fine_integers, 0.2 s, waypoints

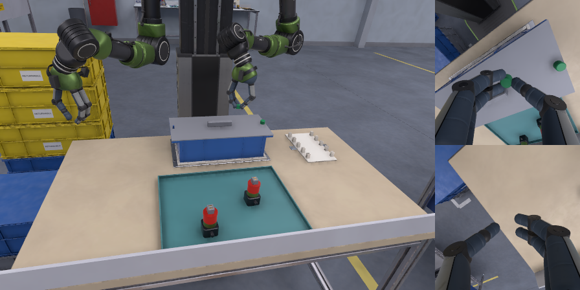R 340 -459 191, 0 0 -100, 45 90 0, 22, tips 0 -20 145, 12 19 147, -12 19 147. L 232 81 168, 0 -8 -100, 61 79 -7, 7, tips 0 13 145, 12 -11 146, -12 -11 146. Base. Camera 1145 -202 561, -83 19 -52, 19 98 5
34018,-45935,19077,7189,30574,10,2214,0,-2018,14531,1152,1893,14685,-1151,1920,14677,23164,8051,16758,10008,29484,-1240,732,0,1349,14479,1151,-1096,14647,-1152,-1090,14644,0,0,0

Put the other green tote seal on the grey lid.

34008,-45976,19052,7190,30577,26,2212,0,-2024,14527,1152,1849,14678,-1151,1930,14672,24810,-87,19131,14556,27891,-1286,0,0,424,14072,1151,-325,14310,-1152,-293,14352,-3,9,2
